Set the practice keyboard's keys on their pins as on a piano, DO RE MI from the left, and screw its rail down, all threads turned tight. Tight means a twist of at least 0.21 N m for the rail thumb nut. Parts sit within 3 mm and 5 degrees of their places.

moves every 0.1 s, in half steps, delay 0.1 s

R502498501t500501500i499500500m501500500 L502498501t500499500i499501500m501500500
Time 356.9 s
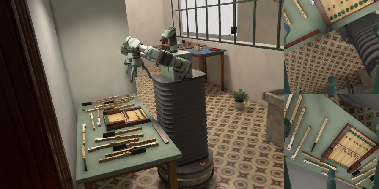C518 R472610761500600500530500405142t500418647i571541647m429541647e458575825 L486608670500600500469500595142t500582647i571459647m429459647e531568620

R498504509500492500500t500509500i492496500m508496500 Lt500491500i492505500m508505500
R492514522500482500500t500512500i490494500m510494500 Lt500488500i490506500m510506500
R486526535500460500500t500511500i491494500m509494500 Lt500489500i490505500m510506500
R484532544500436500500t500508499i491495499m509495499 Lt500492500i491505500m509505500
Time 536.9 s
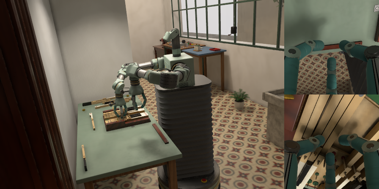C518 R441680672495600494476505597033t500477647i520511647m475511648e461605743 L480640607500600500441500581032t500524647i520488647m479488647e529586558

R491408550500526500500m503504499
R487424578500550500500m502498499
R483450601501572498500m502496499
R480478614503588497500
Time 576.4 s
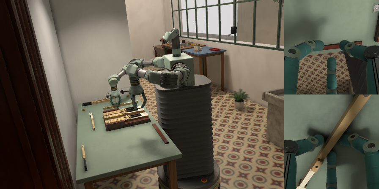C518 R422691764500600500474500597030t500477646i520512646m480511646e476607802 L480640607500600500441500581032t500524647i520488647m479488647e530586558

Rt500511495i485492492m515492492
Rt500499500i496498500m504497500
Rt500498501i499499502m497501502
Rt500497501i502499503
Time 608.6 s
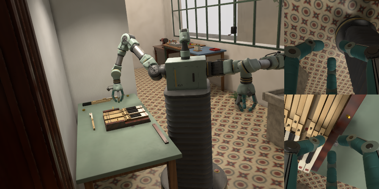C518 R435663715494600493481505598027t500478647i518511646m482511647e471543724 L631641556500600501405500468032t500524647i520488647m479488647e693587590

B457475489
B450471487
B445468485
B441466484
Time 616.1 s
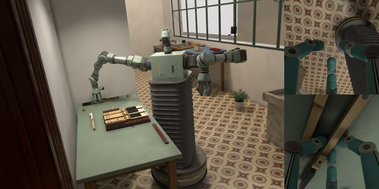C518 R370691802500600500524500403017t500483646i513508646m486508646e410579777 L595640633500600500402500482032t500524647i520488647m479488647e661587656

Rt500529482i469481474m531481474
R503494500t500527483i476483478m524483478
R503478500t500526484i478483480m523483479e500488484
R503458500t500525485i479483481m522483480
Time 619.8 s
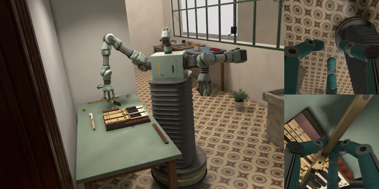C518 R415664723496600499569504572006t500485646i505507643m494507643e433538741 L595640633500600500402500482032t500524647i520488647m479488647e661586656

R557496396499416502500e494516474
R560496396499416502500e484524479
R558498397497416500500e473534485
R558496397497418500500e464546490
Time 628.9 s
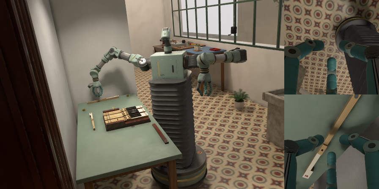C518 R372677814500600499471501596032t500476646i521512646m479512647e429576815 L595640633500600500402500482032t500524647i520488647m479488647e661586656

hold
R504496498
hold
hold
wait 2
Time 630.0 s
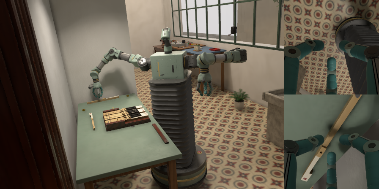C518 R372681815500600499471501596032t500476646i521512646m479512647e428578815 L595640633500600500402500482032t500524647i520488647m479488647e661586656

R500550503
R502528501
hold
hold
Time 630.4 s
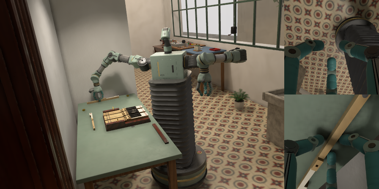C518 R372690815500600499471501596032t500476646i521512646m479512647e425585814 L595640633500600500402500482032t500524647i520488647m479488647e661586656

Rt500504500i497498500m504498499
Rt500511500i490494500m510494499
Rt500507500i494497500m506497499
Rt500507497i490494496m511494496
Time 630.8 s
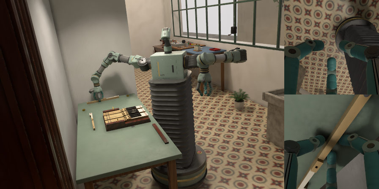C518 R372691816500600499471501596025t500480647i518510647m482510646e425585813 L595640633500600500402500482032t500524647i520488647m479488647e661586656

Rt500515491i481488487m520488487
Rt500525484i471482477m529482477
R502492501t500526483m525483479
R502476501t500527483i477483479m523483479
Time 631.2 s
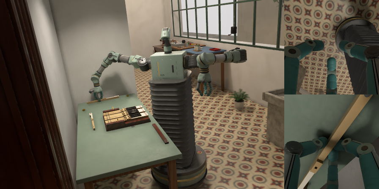C518 R372691816500600499471501596007t500484645i506507642m494507642e425585813 L595640633500600500402500482032t500524647i520488647m479488647e661586656

R502458501t500526484
R502442501
R504440501
R503454500
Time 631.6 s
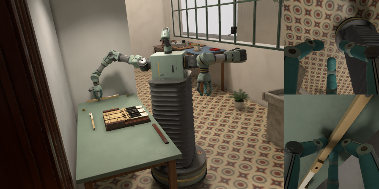C518 R372686816500600500471500596006t500485645i506507642m495507642e426582814 L595640633500600500402500482032t500524647i520488647m479488647e661586656

hold
hold
hold
hold
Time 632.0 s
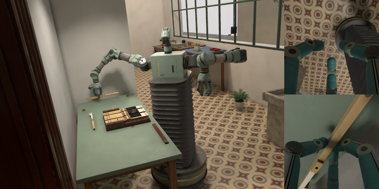C518 R372681815500600499471500596006t500485645i506507642m495507642e428579814 L595640633500600500402500482032t500524647i520488647m479488647e661586656

R503496503
hold
hold
R503496503
R503496503
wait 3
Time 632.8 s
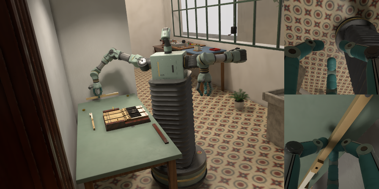C518 R372681816500600499471501596006t500485645i506507642m495507642e428578815 L595640633500600500402500482032t500524647i520488647m479488647e661586656

R504472501
R505448497
R514416480e526444504
R525402455e533426499
R539418423e532422490
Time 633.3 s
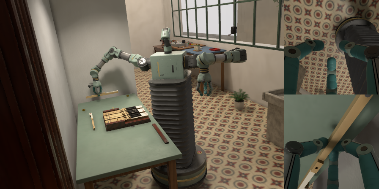C518 R373675815500600499471500596006t500485645i506507642m495507642e430574815 L595640633500600500402500482032t500524647i520488647m479488647e661586656

R552446395e522428480
R562476377498502499500
R566490370
R567494368
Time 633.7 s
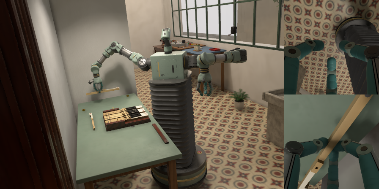C518 R380664800500600500471500596006t500485645i506507642m495507642e434562813 L595640633500600500402500482032t500524647i520488647m479488647e661587656

R567496368497502500500
R567496368
R568498367497502500500
R568496367497502500500
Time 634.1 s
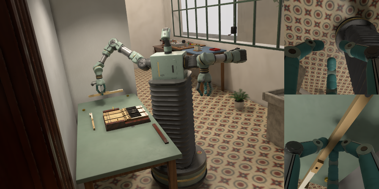C518 R390664779500600499472501596006t500485645i506507642m495507642e433555805 L595640633500600500402500482032t500524647i520488647m479488647e661587656

R567498368
R567496368497504500500
R567498368e466500432
R567498368
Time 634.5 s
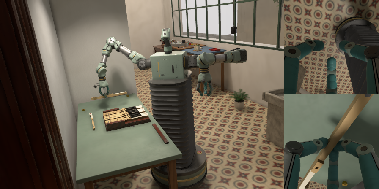C518 R401664757499600499473501596006t500485645i506507642m495507642e429551794 L595640633500600500402500482032t500524647i520488647m479488647e661587656

R567498368
R566496370497502500500
R567496368
R567496368496502499500
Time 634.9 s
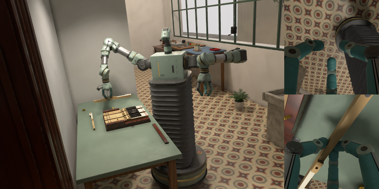C518 R412664735499600498474501596006t500485645i506507642m495507642e423552782 L595640633500600500402500482032t500524647i520488647m479488647e661587656

R567496368496502499500e466524395
R566496367e476516380
R566496367497502500500
R566496367497502500500
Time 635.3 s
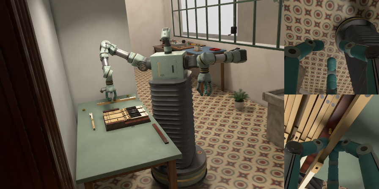C518 R422664714499600497475502597006t500485645i506507642m495507642e417556766 L595640633500600500402500482032t500524647i520488647m479488647e661586656

R567496368
R568500367496502499500
R566506370e519522366
R555528392e513540383
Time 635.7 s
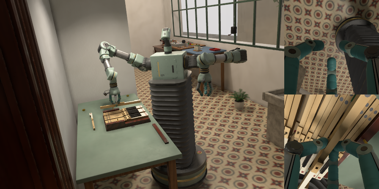C518 R433664692499600497476503597006t500485645i506507642m495507642e419556743 L595640633500600500402500482032t500524647i520488647m479488647e661587656

R540550421
R523556457
R510548482
R503526497
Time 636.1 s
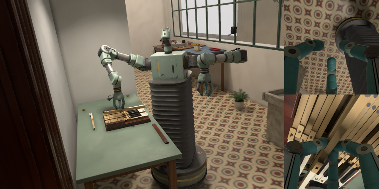C518 R441671677499600496476503597006t500485645i506507642m495507642e421562725 L595640632500600500402500482032t500524647i520488647m479488647e661586656

hold
R499502502
hold
hold
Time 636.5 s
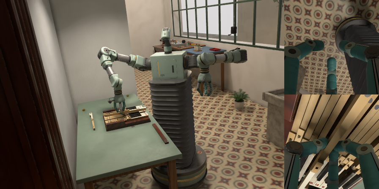C518 R441674676499600496476504597006t500485645i506507642m495507642e421564723 L595640633500600500402500482032t500524647i520488647m479488647e662586656

hold
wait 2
R497498503
hold
hold
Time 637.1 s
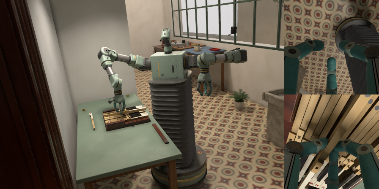C518 R441674676499600496476504597006t500485645i506507642m495507642e421564723 L595640633500600500402500482032t500524647i520488647m479488647e661586656

hold
hold
R500498500502500501500
R498500499
R498502499502502501500
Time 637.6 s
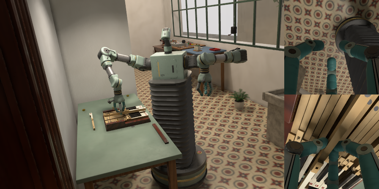C518 R441675676499600496476504597006t500485645i506507642m495507642e421565723 L595640633500600500402500482032t500524647i520488647m479488647e661586656

R500506500
R500508503
R500510503500500503500
R500510503e501510490
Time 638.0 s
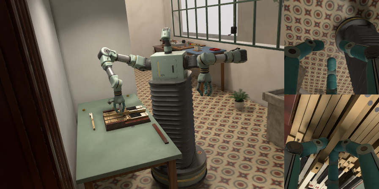C518 R440676675498600497477503597006t500485645i506507642m495507642e421565722 L595640633500600500402500482032t500524647i520488647m479488647e661586656

R503510503499500504500e496516492
R502510501e491522498
R500512503497500503500e491522498
R500512503499500504500e495520493
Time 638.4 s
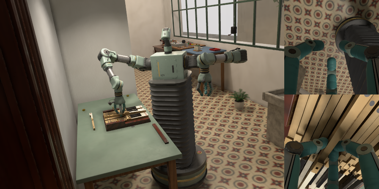C518 R441678675496600496477503597006t500485645i506507642m495507642e421567721 L595640633500600500402500482032t500524647i520488647m479488647e661587656

R500512503e498516490
Re499510492
hold
hold
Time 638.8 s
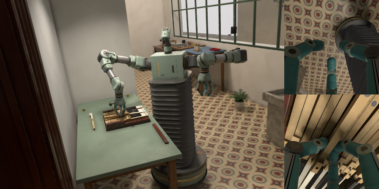C518 R440680676495600496477503597006t500485645i506507642m495507642e420570720 L595640633500600500402500482032t500524647i520488647m479488647e661586656

hold
R500498503t500514493i488491491m512490491
Rt500499500i499500500m501500500
Rt500498500i501501500m499501500
Rt500497500i502501500m498501500
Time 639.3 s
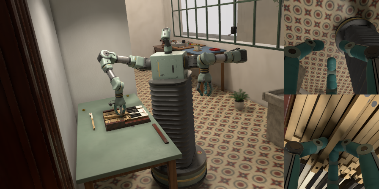C518 R440680675495600496477503597007t500484645i506508642m495508642e420570720 L595640633500600500402500482032t500524647i520488647m479488647e661586656

hold
hold
Rm499500500
Rt500501500
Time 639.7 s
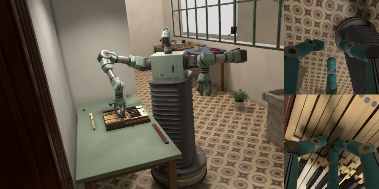C518 R440680676495600496477503597012t500481645i508509642m493509642e420570720 L595640633500600500402500482032t500524647i520488647m479488647e661586656

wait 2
R500460503m499501500
R500424503
R500400503t500499500i504501501m495501501
R502404504t500498501i507502503m493501503
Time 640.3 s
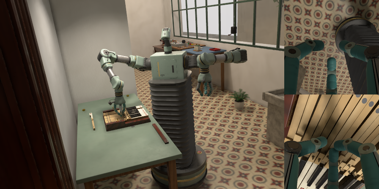C518 R440676675495600496477503597012t500482645i508509642m492509642e420567722 L595640633500600500402500482032t500524647i520488647m479488647e661586656

R502434504t500497501i508502503m492501503
Ri507501503m494501503
R499488502m496501502
hold
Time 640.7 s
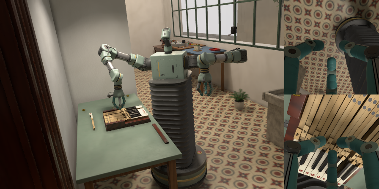C518 R441663676495600496477503597022t500480646i516510645m485510645e421559728 L595640633500600500402500482032t500524647i520488647m479488647e661586656

Rm498500501
Rt500499500
B499499505
B494495519
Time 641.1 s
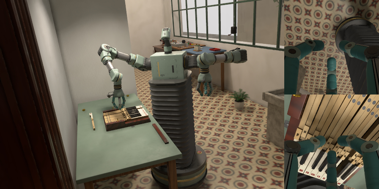C518 R440663676495600496477503597025t500479646i518510646m482511647e422559728 L595640633500600500402500482032t500524647i520488647m479488647e661586656

B487489538
B483485551
B482485553
B485488543
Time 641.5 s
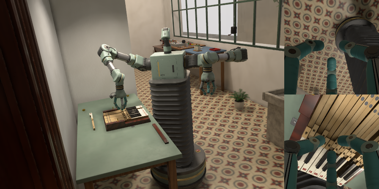C518 R446663671495600496468502595026t500478646i518510646m482510647e422559722 L604640642500600500404500473032t500524647i520488647m479488647e668586672

B491493524
hold
hold
hold
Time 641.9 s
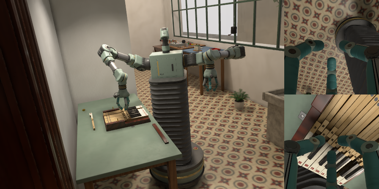C518 R450663669495600495461503592026t500478646i518510646m482510647e423559716 L610639653500600500406500465032t500524647i520488647m479488647e671586686

hold
hold
hold
hold
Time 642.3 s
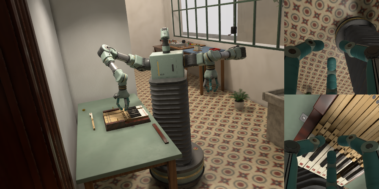C518 R450663668495600495461503592026t500478646i518510646m482510647e423559716 L610640651500600500406500466032t500524647i520488647m479488647e672586686

hold
hold
hold
hold
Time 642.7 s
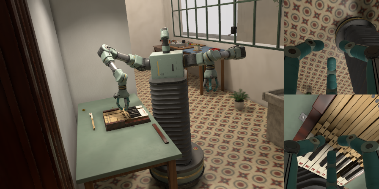C518 R450663668495600495461503592026t500478646i518510646m482510647e423559716 L610640652500600500406500465032t500524647i520488647m479488647e672586686

hold
R478498507500496500500t500498500i503502500m497502500
R454500511500488500500
R418502520501468498500
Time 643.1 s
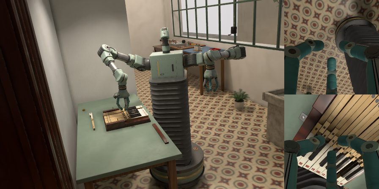C518 R450663668495600495460503592027t500478646i518510646m481511647e423559716 L610640652500600500406500466032t500524647i520488647m479488647e672586686

R391504526501446498500
R373504532503428497500
R368504532504418498500
R366504531503414500500
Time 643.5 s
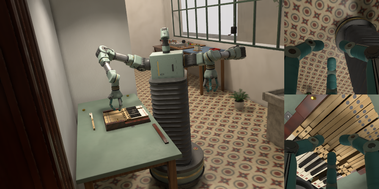C518 R435664671497600495440502580032t500477646i521512646m479512647e416562727 L610640652500600500406500465032t500524647i520488647m479488647e672586686

R366502531504412501500
R366502531504412501500
R368504532504412501500
R369508531504412501500
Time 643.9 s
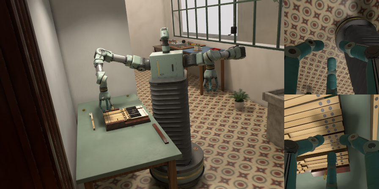C518 R413665676500600497410502543032t500477646i521512646m479512647e409568737 L610640652500600500406500465032t500524647i520488647m479488647e672586686

R372516530503414503500
R380532530503420503500
R394548526503428503500
R426552519503448503500
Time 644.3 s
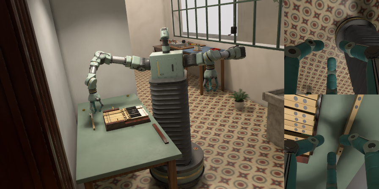C518 R392668680501600499400501497032t500477646i521512646m479512647e406574741 L610640652500600500406500465032t500524647i520488647m479488647e672586686

R460546510500468503500
R485530506
hold
hold
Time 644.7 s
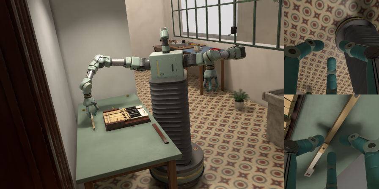C518 R382676682500600500403500474032t500477646i521512646m479512647e405581739 L610640652500600500406500465032t500524647i520488647m479488647e672586686

hold
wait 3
R504496501
hold
hold
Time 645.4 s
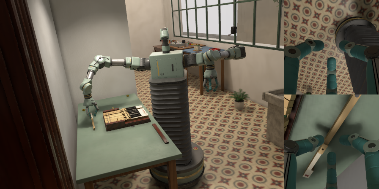C518 R382677682500600500404500473032t500477646i521512646m479512647e405581739 L610640652500600500406500465032t500524647i520488647m479488647e672586686

hold
R497510500
R496528499
R494554498
